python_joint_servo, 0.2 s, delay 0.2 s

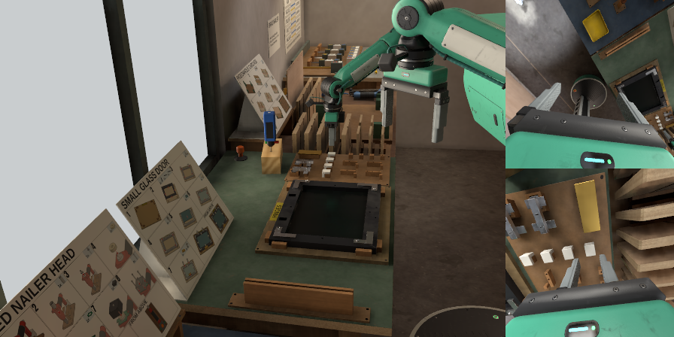R joints 82 79 -110 99 -97 62 36, 477 -536 75, 0 0 -100, -24 -97 0, 39. L joints 119 74 -92 111 -72 111 -106, 463 420 466, -1 0 -100, 56 -83 0, 110. Torso joints 729. Base. Camera 746 1369 821, 2 -91 -41, -100 0 -6
right.servo_j([1.431, 1.381, -1.923, 1.730, -1.687, 1.087, 0.628])
right.gripper.move(0.039)
left.servo_j([2.068, 1.287, -1.601, 1.936, -1.262, 1.936, -1.846])
left.gripper.move(0.110)
torso.move(0.729)
base.move(0.000, 0.000, 0.000)

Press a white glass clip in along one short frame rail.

right.servo_j([1.417, 1.373, -1.927, 1.723, -1.693, 1.067, 0.632])
